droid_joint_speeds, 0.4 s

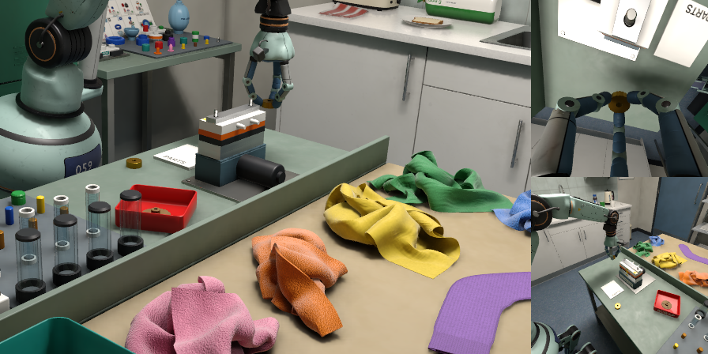R joints 1 20 80 0 68 -158, 528 -11 129, 1 0 -100, -92 40 -1, 25, tips 0 -21 145, 18 10 146, -18 10 146. Torso joints 148. Base. Camera 1167 -1484 570, -37 86 -36, 91 42 6

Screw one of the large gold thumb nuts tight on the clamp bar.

[0.36, 0.00, -0.29, 0.06, 0.29, -0.33, 0.93, 0.000, 0.000, 0.000, 0.000, 0.000, 0.000, 0.000, 0.000, 0.000, 0.000, 0.000, 0.000, 0.000]
